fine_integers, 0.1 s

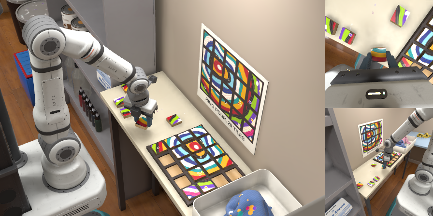R 380 22 866, 14 11 -99, 54 -84 -2, 43. Camera -172 -1079 2057, 37 64 -68, 87 -50 0
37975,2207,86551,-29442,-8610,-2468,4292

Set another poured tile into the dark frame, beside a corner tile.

38141,-4190,86537,-30616,-5173,-2495,3491
